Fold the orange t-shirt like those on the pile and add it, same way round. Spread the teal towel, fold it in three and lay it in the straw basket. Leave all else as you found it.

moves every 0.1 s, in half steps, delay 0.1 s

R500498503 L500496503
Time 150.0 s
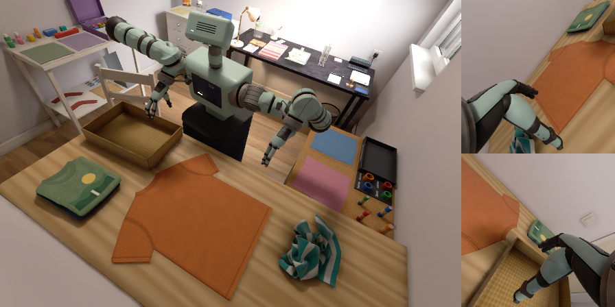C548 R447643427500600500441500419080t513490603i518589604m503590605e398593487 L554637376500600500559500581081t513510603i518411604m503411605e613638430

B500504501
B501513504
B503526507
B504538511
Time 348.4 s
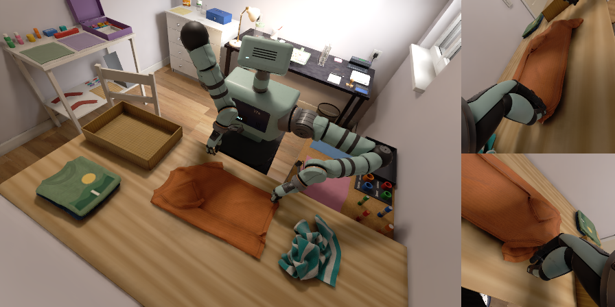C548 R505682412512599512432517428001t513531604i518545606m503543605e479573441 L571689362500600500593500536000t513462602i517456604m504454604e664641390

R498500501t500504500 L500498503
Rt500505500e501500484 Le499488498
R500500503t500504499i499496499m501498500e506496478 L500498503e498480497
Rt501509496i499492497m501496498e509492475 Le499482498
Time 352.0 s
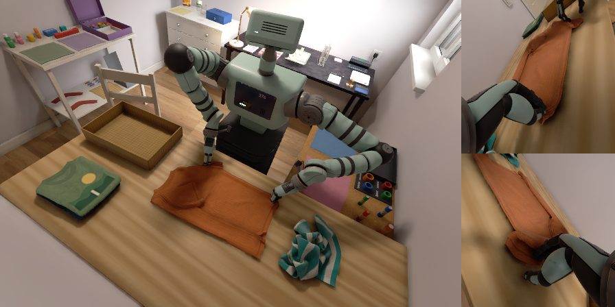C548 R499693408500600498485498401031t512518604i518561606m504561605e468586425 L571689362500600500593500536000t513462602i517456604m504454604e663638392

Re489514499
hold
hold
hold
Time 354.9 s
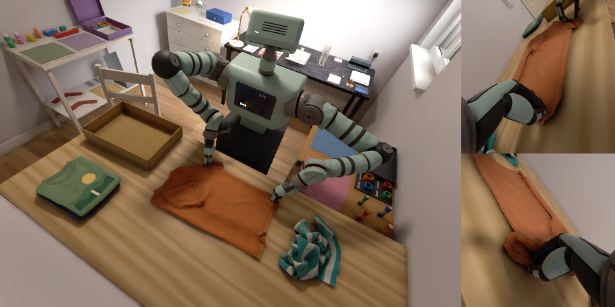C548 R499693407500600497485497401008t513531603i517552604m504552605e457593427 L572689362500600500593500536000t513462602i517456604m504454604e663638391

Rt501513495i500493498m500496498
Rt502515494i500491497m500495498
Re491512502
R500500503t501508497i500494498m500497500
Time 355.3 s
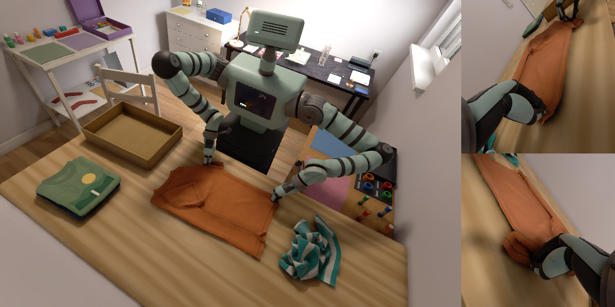C548 R499693407500600497485497401000t513539601i517547603m504548603e456593428 L571689362500600500593500536000t513462602i517456604m504454604e663638391

hold
R500498503i500494498
Rm500499500
Rt502506497i499494498m500498499e494506502
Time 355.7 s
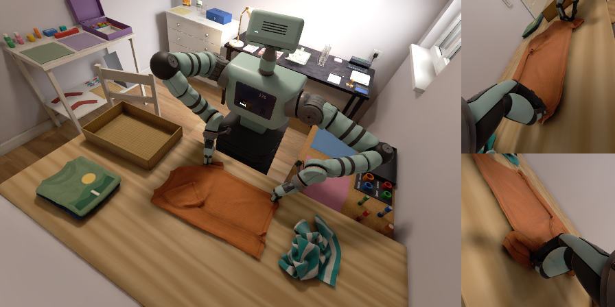C548 R499694407500600498485498401000t513541600i518546603m504546603e455594428 L571689362500600500593500536000t513462602i517456604m504454604e663638392

R498498501i499493498e486512505
Rt502507497e486512505
hold
hold
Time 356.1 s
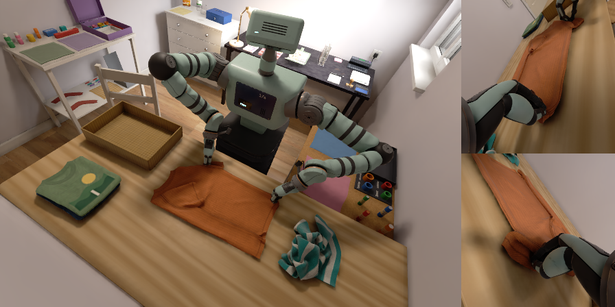C548 R499693407500600498485498401000t512541600i518546604m504546603e453595429 L571689362500600500593500536000t513462602i517456604m504454604e663638392

Ri499493497m500498500
Ri499492497
R500500500e496508501
Rt502508497m500498499e490512503
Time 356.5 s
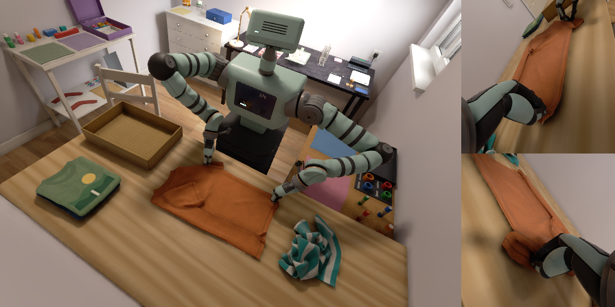C548 R499693407500600498485498401000t512541600i517546604m503545604e453595429 L572689362500600500593500536000t513462602i517456604m504454604e663638392

Rm500498499
hold
Ri500492497
Rm500497499
R500496503502500499500
R501490504504500499500e493496508
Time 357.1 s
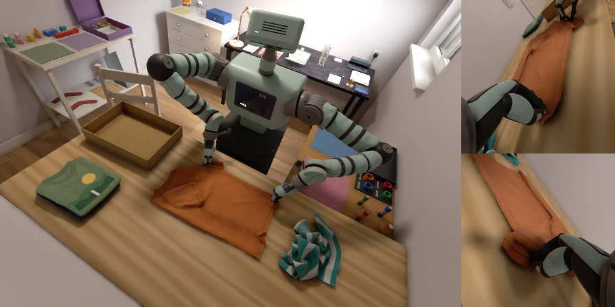C548 R499693407500600498485498401000t512542601i518545604m503545604e451596429 L572689362500600500593500536000t513462602i517456604m504454604e663638392

R502484506510500500500m501497499e491486512
R505478506514500499500t503508497e494478515 L500496503
R508474507513500497500e503470513
R507474509513500497500t501495503i500499501m500498501e507466512
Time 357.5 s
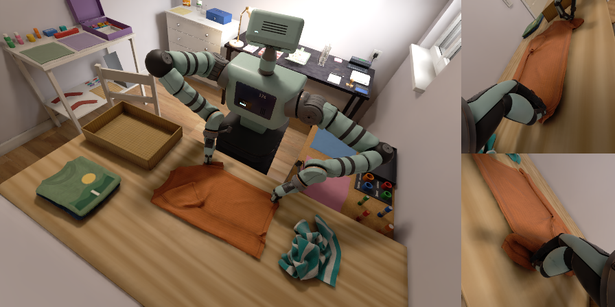C548 R500690408501600506485506401000t512542601i518546604m504545604e451592432 L572689362500600500593500536000t513462602i517456604m504454604e663638392

R510472510512500499500t501496503i500498501
R510476510512500499500i500497501m500497501
R509478511510500497500t501497501i500497500m500499500
R509480511509500498500t501502499i499496498m500498499
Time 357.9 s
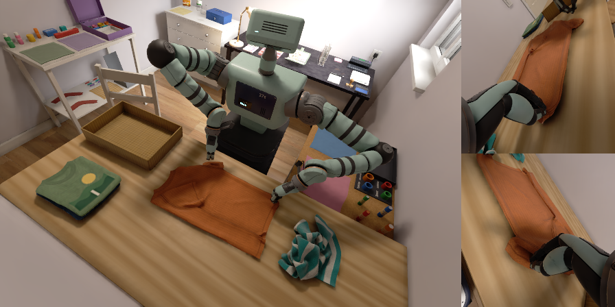C548 R502685410502599515485515402000t512538604i518546606m504543606e453585434 L572689362500600500593500536000t513462602i517456604m504454604e663638392

R506486508506500498500i499496498m500498499
hold
hold
hold
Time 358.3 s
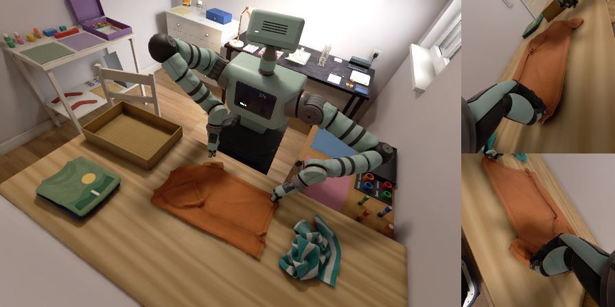C548 R504683411503598519485519403000t512538603i518545605m503543605e454583435 L572689362500600500593500536000t513462602i517456604m504454604e663638392

R500498503497492500500t501502500i500497499
R501498502496484498500t500498501i500499500m500502500
R500498500496476498500t500494501i500503500m500505500
R498498501494468499500t500495501i500501500m500504500
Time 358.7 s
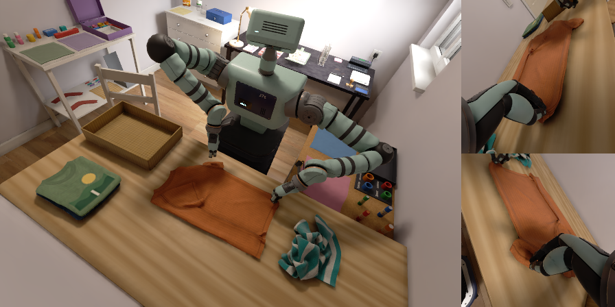C548 R504683410503598517494517402000t512537604i518545606m503543605e452584436 L572689362500600500593500536000t513462602i517456604m504454604e663638392

R498498501493464498500t501492500i500505500m500506500
R500498500492464496500t500497500i500502500m500502500
R500500500492466496500t500494500i500505500m500505500
R500500500493466498500t500498500i500502500m500502500
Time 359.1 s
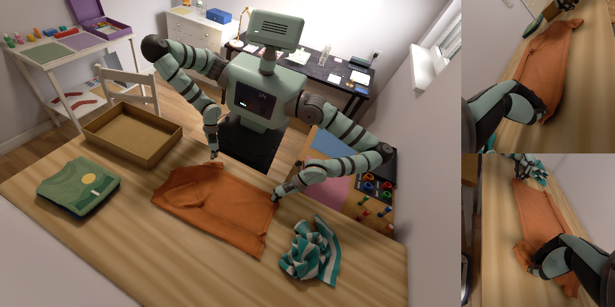C548 R504683409500599512524511403007t513530604i518549605m503549605e444587441 L571689362500600500593500536000t513462602i517456604m504454604e663638392

R500500500493464498500t500495500i500505500m500505500e484504515
R499500498493464498500t500498500i500502500m500502500
R499500498493466498500t500495500i500505500m500505500
R500502500493466498500t500498500i500502500m500502500
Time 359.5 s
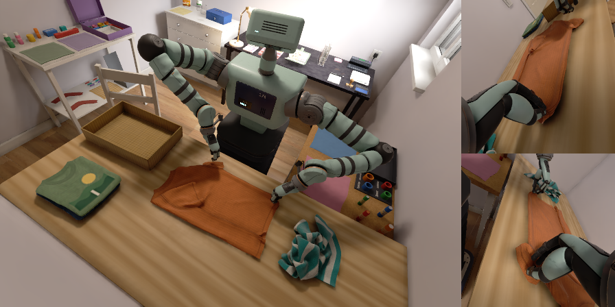C548 R504684409499600507546507412014t512526604i518553605m503553605e442588443 L572689362500600500593500536000t513462602i517456604m504454604e663638392

R498502501493466498500t500495500i500505500m500505500
R497500500493466498500t500498500i500502500m500502500
R500500500493464498500t500495500i500504500m500504500
R500500500495464496500t500498500i500502500m500502500
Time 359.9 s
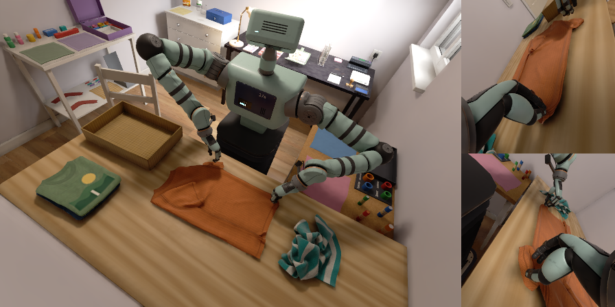C548 R504684408500600501571501430022t512522604i518557605m503557605e440588445 L571689362500600500593500536000t513462602i517456604m504454604e663638392

R499502498499464498500t500496500i500503500m500503500
R499504498500464500500t500498500
R500504500499466498500t501497500i500502500m500502500
R500504500499466498500i500502500m500502500
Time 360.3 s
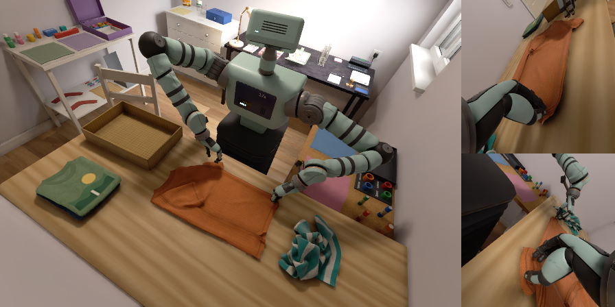C548 R504686407500600500586500449028t512519604i518560605m503560605e443586443 L572689362500600500593500536000t513462602i517456604m504454604e663638392

R499506498500464500500t500498500i500502500m500502500
R499506498500464500500t500498500i500502500m500502500
R499508498500464500500t500498500i500502500m500502500
R500508500500466500500t500498500i500502500m500502500
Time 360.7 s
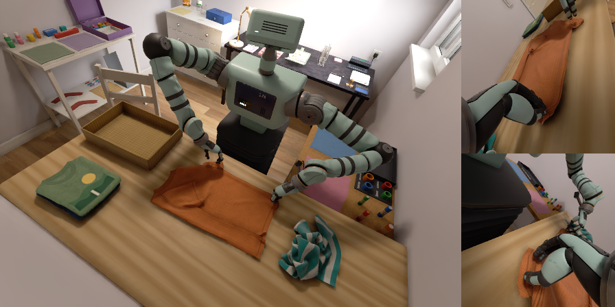C548 R504688406501600500598499479033t513517604i518562606m503562605e449585437 L572689362500600500593500536000t513462602i517456604m504454604e663638392

R498506501499470498500t500498500
R498506501499474498500e507510487
R498504501500480500500
R498502501500486500500
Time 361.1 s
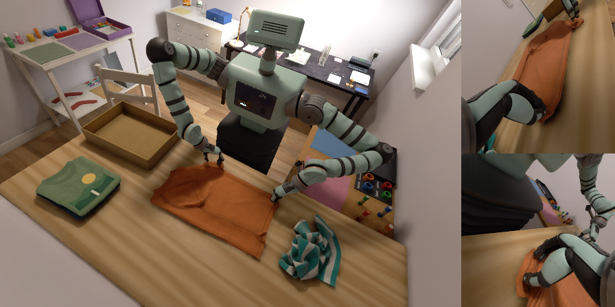C548 R503690406502600500600498497036t513515604i518564606m503564605e451586435 L572689362500600500593500536000t513462602i517456604m504454604e663638392

R498500501500492500500
R500498503
hold
hold
R500502503
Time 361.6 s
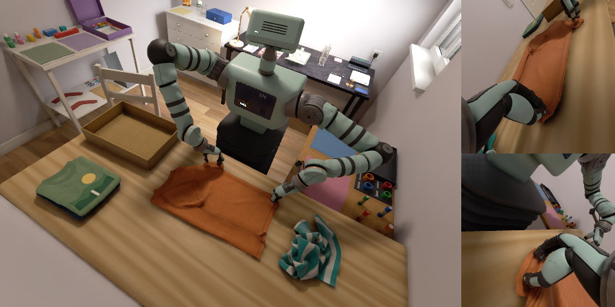C548 R503690406502600500600498502036t513515604i518564606m503564605e453586434 L572689362500600500593500536000t513462602i517456604m504454604e663638392

R500508503
R498510501
R498510501
R500510503
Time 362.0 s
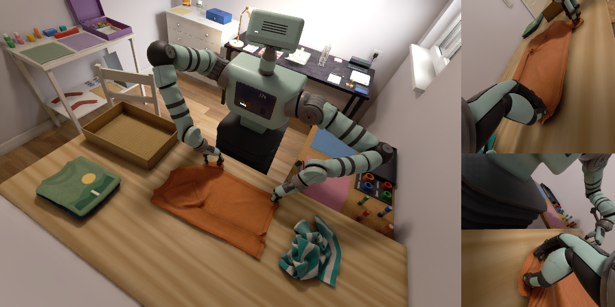C548 R503692406502600500600498502036t513515604i518564606m503564605e452588433 L572689362500600500593500536000t513462602i517456604m504454604e663638392

R501508504
R500504503
R500504503
Ri500501500m500501501
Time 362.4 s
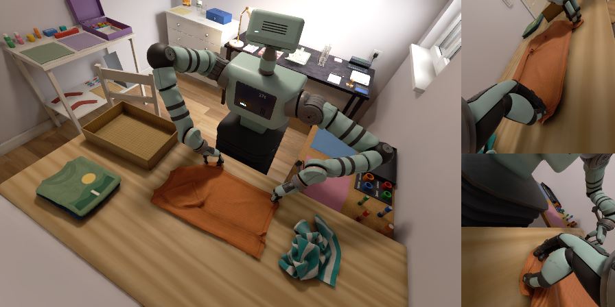C548 R503693406502600500600498502036t512514604i518563605m503563605e452589432 L572689362500600500593500536000t513462602i517456604m504454604e663638392

Rm500502501
Ri500499500m500501501
Rt501507499i500496499m500499500
Rt501513498i500492498m500496499
Rt501518497i499489498m500495499
Rt501515497i499490498m500495499
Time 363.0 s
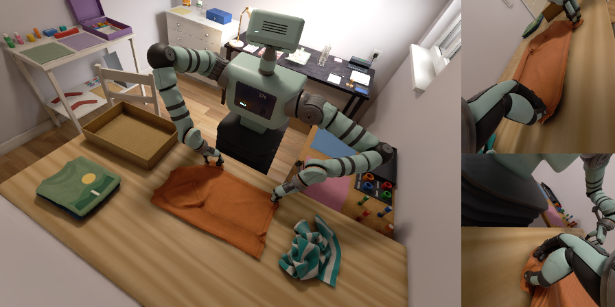C548 R504693406502600500600498502021t513524603i518557604m503560604e452590432 L572689362500600500593500536000t513462602i517456604m504454604e663638392

R497502502t501511498i500492499m500495500
Rt500504499m500496500
Rt500499501i500499501m500498501
R498500504t500497501m500499501
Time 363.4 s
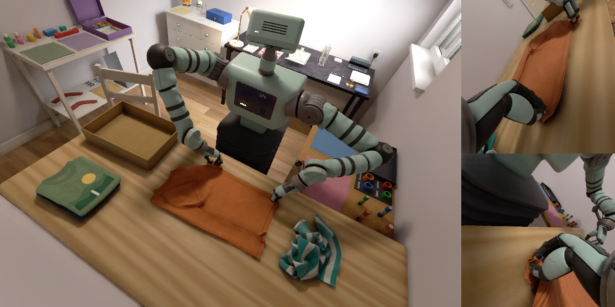C548 R503694406502600500600498502007t514533602i517550603m503554603e452590432 L572689362500600500593500536000t513462602i517456604m504454604e663638392

Rt500495502i500502501
R495500504m500500501
Rt500498501i500501501m500499501
hold
Rt500501500i500499500
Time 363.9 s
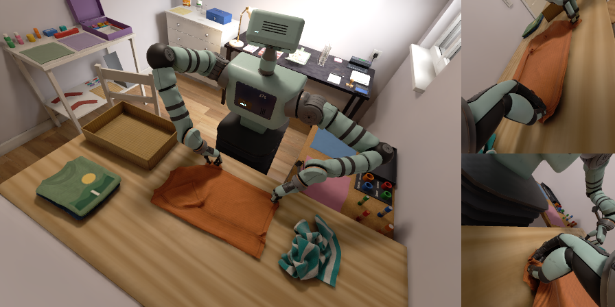C548 R503693406502600500600498502009t513530603i517550604m503553604e452590432 L572689362500600500593500536000t513462602i517456604m504454604e663638392

Rt500507498i500495499m500497500
R497502502t501512496i500492497m500495499
Rt501512496i500492497
Rt501509497i500494498m500496500
Rt501509497i500493498
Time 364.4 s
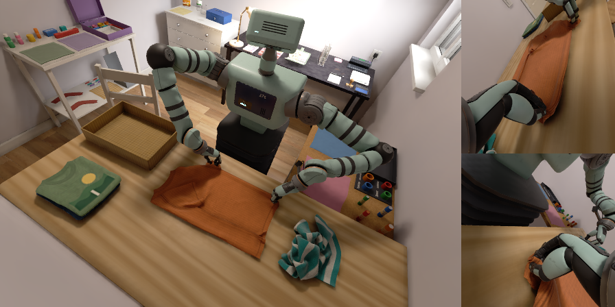C548 R503694406502600500600498502000t514535602i517547603m503549603e452590432 L572689362500600500593500536000t513462602i517456604m504454604e663638392

R497500502m500497500
Rt501510496i499492497
Rt501511496i499491497m500497499
hold
R495502504
Rt501512495m500497499
R497502502i499490496
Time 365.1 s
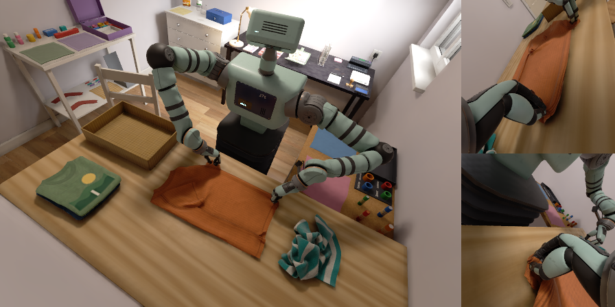C548 R502693406502600500600498502000t513536602i518546604m503547603e452590432 L572689362500600500593500536000t513462602i517456604m504454604e663638392

hold
Rm501496499
Rt502512495
hold
hold
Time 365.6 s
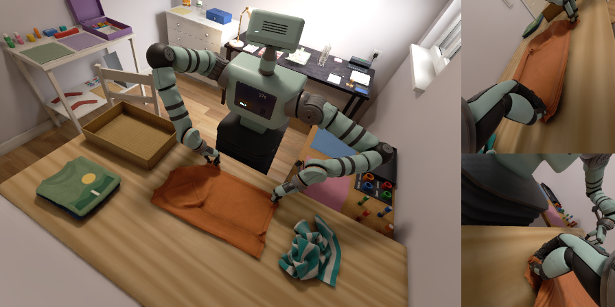C548 R502693406502600500600498502000t513536602i517546604m504546604e452590432 L572689362500600500593500536000t513462602i517456604m504454604e663638391

R499496506
R499490508
R500484513
R501478517
R502474519500502500500
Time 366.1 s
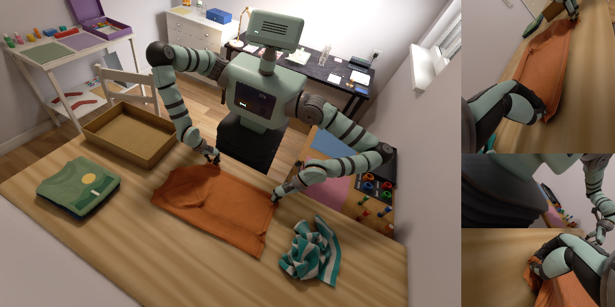C548 R502692407502600500600498502000t512536602i517546604m504546604e451588434 L571689362500600501593500536000t513462602i517456604m504454604e663638392

R504474518500504500500
R502478519500504500500
R502478519501506502500
R503478520501506502500
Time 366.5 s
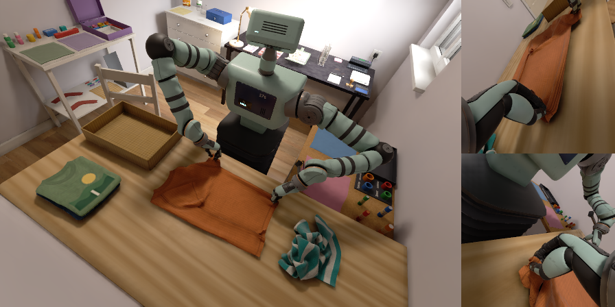C548 R503687411502600500600498500000t512536602i517546604m504546604e451583437 L572689362500600500593500536000t513462602i517456604m504454604e663638392

R503478520498504501500
R502480519500504500500
R501482517501504502500
R501488514501504502500
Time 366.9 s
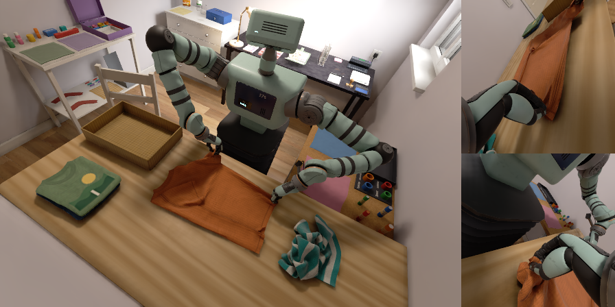C548 R504682415500600500600500495000t512536602i517546604m504546604e451578442 L572689362500600500593500536000t513462602i517456604m504454604e663638392

R501490512
hold
hold
R500498503
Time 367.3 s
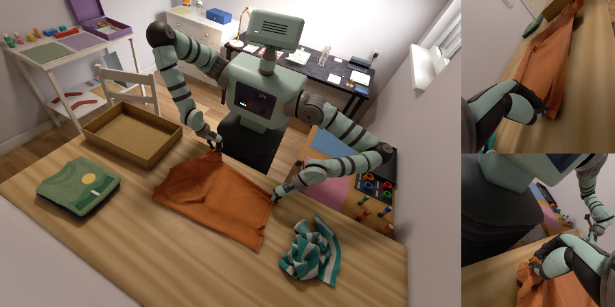C548 R504681416500600500600500494000t512536602i517546604m504546604e451577443 L571689362500600500593500536000t513462602i517456604m504454604e663638392

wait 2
R496488495499506498500 L500492503500496500500
R493476488499512498500 L498486504500492497500
R490464480500518500500 L497480502502488496500
R486458473500524500500 L496478501502486496500
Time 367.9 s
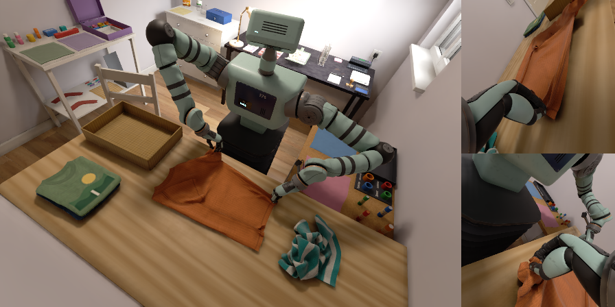C548 R503677414500600500599500488000t512536602i517546604m504546604e451573446 L571687362501600501592499540000t513462602i517456604m504454604e662636390

R484460467500526500500 L494478499501484494500
R482466464498524501500 L494480499501482494500
R482474461498524501500 L495484496502480496500
R481480459500526500500 L495486494503478498500
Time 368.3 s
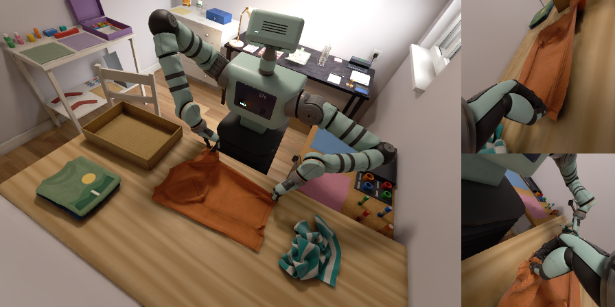C548 R500670407500600500596500471000t512536602i517546604m504546604e453569449 L571684362504600502586495550000t513462602i517456604m504454604e661634388

R478484456500526500500 L493488491503476498500
R478486456500524500500 L491488489502476496500
R479488453498524501500 L490490487502476496500
R479490453498526501500 L489492486500474497500
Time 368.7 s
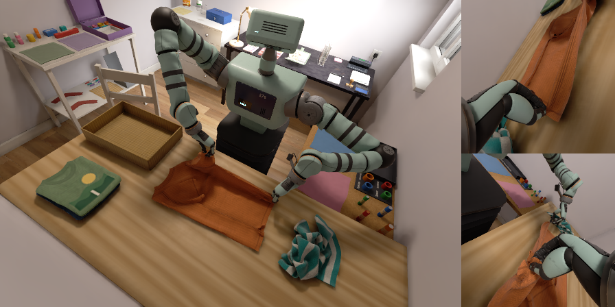C548 R496667396500600501588500453000t512536602i517546604m504546604e455568448 L569681359506600506576492565000t513462602i517456604m504454604e658634384

R477494454499524498500 L491494485500474497500
R477498454499520498500 L491496485503476498500
R477504454498520501500 L489500483503476498500
R477510454498518501500 L491502482503476498500
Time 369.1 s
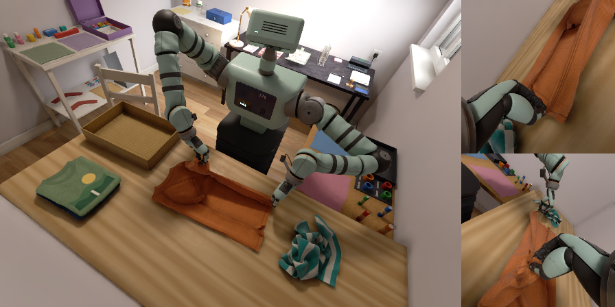C548 R491666385501600501579500438000t512536602i517546604m504546604e457569445 L567681355507599509561489578000t513462602i517456604m504454604e653637379

R477514454500516500500 L491504482503476498500
R478516456498516501500 L490506480503476498500
R481518459498518501500 L488506481503478498500
R483522462497518500500 L492506483502478499500
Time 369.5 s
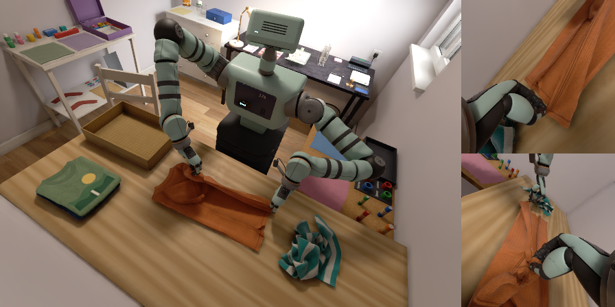C548 R486670374500600501570500428000t512536602i517546604m504546604e459573439 L565682350507599513545485588000t513462602i517456604m504454604e647640374

R484530467497516500500 L493510485502480499500
R485534468500514500500 L492512486502482499500
R487538470500514500500 L492514486500482500500
R488540474498514501500 L495516486500482500500
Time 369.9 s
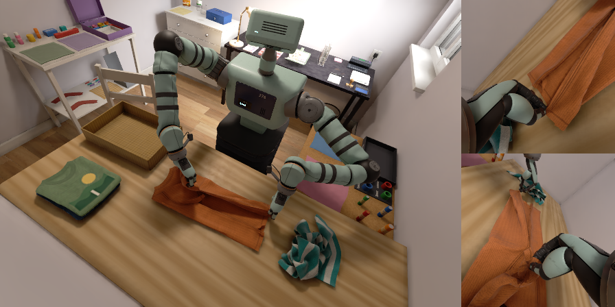C548 R482677366500600501560500420000t512536602i517546604m504546604e459580433 L563685346505599516531483594000t513462602i517456604m504454604e642642371

R491538479498512501500 L494514489500486500500
R493532485498508501500 L495510494500490500500
R495524491 L498508497500494500500
R496516495497502500500 L499506498499496498500
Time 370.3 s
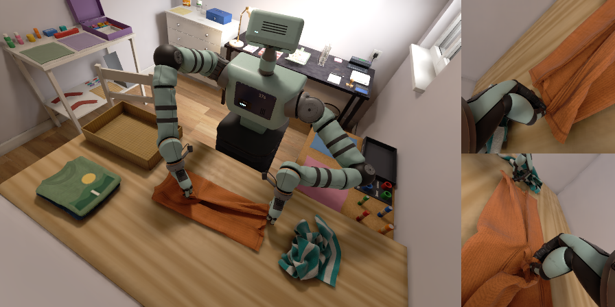C548 R480686360500600501553501415000t512536602i517546604m504546604e459588428 L562689343503598517520483596000t513462602i517456604m504454604e639645370

R497506500
R497500502500502500500
hold
hold
